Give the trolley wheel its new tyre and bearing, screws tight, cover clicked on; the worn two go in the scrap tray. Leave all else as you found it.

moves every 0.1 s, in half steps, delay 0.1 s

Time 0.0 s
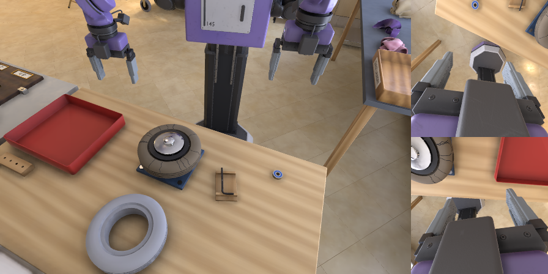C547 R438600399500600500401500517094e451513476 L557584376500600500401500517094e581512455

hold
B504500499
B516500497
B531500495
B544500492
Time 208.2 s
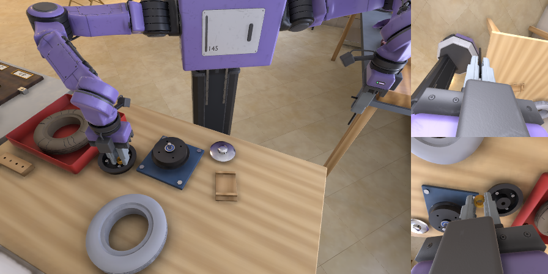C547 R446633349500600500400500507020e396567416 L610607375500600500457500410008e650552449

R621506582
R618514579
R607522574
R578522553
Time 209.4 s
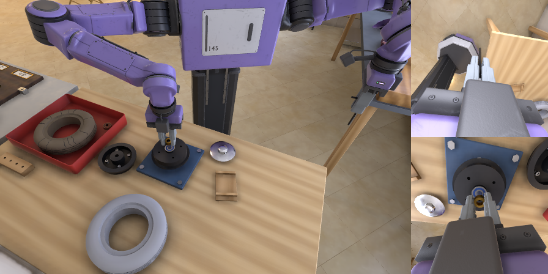C547 R475636369500600500400500507020e402563406 L610607375500600500456500410008e651552449

R502516501
R500514500
hold
hold
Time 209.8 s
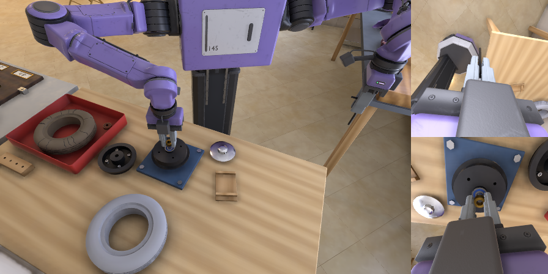C547 R475638369500600500400500507020e402564406 L610607375500600500456500410008e651552449

hold
hold
R500516500
R500528500
R500528500
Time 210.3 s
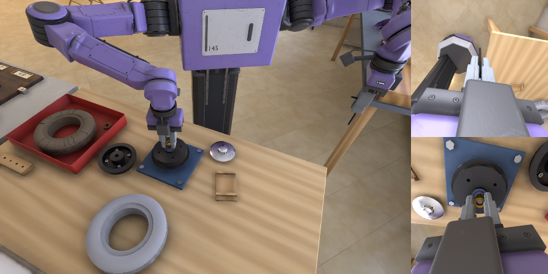C547 R475640369500600500400500507020e402564405 L610607375500600500456500410008e651552449

hold
hold
hold
hold
R500502500500500500517
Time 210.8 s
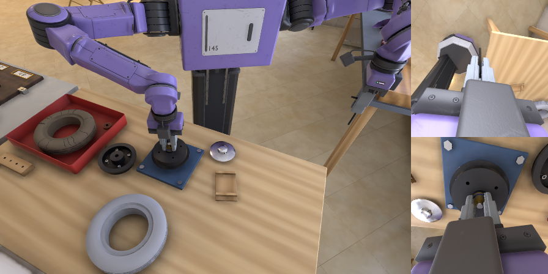C547 R475642369500600500400500507020e403565405 L610607375500600500456500410008e651552449

hold
hold
hold
hold
hold
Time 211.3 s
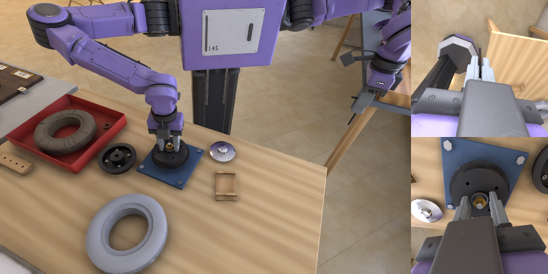C547 R475643369500600500400500507037e403565405 L610607375500600500456500410008e651552449

R500486500
R500468500e494498508
R494434491e492490514
R485410480
R463420449
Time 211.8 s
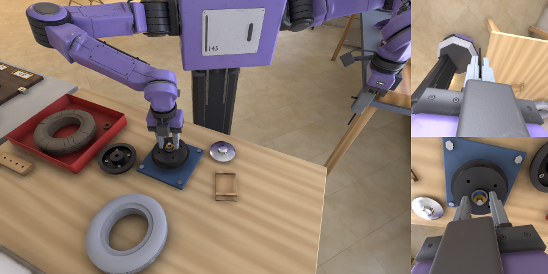C547 R475638368500600500400500507037e402564406 L610607375500600500456500410008e651552449

R443448418500498500539
R428476394
R419492383
R417498379
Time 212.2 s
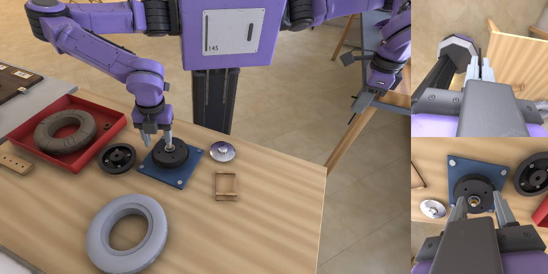C547 R468628358500600500400500506066e401562408 L610607375500600500456500410008e651552449

R417500379499500502500e515506476
R417502379
R417502379
R415504378
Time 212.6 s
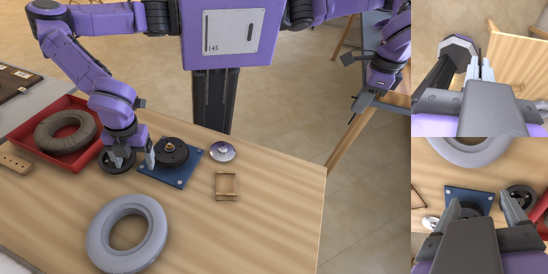C547 R455628339500600501400500506076e403562404 L610607375500600500456500410008e651552449

R415504378
R417514382
R423528388
R441564414e552540448
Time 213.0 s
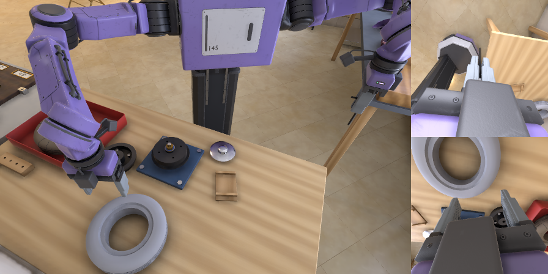C547 R442629320500600501400500506076e410563396 L610607375500600500456500410008e651552449

R464592444
R481584474
R493554490
hold
